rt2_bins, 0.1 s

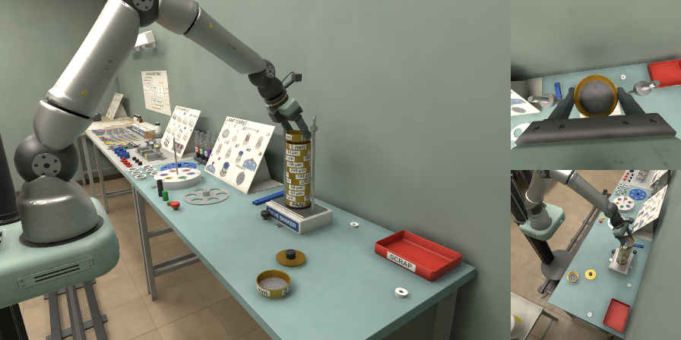R 713 -1 301, 57 -2 -82, -5 -100 -1, 79. Base. Camera 44 -810 500, 51 81 -29, 84 -54 -3

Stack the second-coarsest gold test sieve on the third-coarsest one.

0 128 128 126 128 128 128 95 128 128 128
